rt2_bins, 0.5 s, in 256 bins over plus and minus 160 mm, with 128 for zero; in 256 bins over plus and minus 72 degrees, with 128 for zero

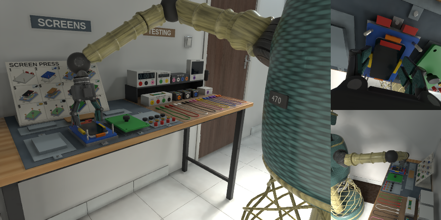R 711 -435 49, -13 19 -97, -82 -57 0, 80. Base. Camera 487 412 349, -10 -95 -29, -99 10 3

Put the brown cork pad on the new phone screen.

0 148 88 153 115 128 75 74 128 128 128
